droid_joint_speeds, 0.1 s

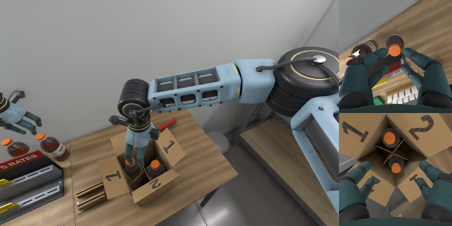R joints 102 3 -103 96 -80 73 -72, 376 89 307, 2 6 -100, 95 -31 0, 84, tips 18 -50 131, 19 49 131, -19 50 131, -19 -49 131. L joints 87 74 -97 68 -86 74 -100, 491 556 261, 11 0 -99, -6 -100 0, 26, tips 19 21 131, 19 -21 131, -19 -21 131, -19 21 131. Torso joints 902. Base. Head 0 48. Camera 133 3 751, 67 0 -74, 0 -100 0

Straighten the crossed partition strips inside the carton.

[-0.13, -0.03, -0.07, -0.02, -0.11, -0.12, -0.18, 0.25, 0.000, 0.000, 0.000, 0.000, 0.000, 0.000, 0.000, 0.000, 0.000, 0.000, 0.000, 0.000, 0.00, 0.00, 0.00, -0.01, 0.00, 0.00, 0.00, 0.77, 0.000, 0.000, 0.000, 0.000, 0.000, 0.000, 0.000, 0.000, 0.000, 0.000, 0.000, 0.000, 0.000, 0.000, 0.000, 0.00, 0.00, 0.00]
